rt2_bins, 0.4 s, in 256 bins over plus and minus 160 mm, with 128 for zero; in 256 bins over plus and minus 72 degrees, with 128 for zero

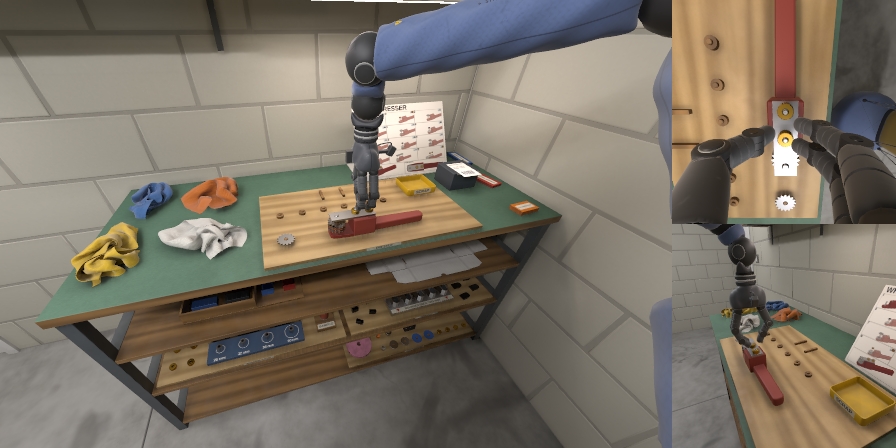R 764 -163 119, 1 0 -100, -100 -9 -1, 22, tips 0 -23 177, 15 22 178, -15 21 178. Camera 143 -15 511, 79 -9 -60, -12 -99 0

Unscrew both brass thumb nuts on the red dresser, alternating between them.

0 129 117 129 129 128 51 218 128 128 128 128 128 128 128 128 128
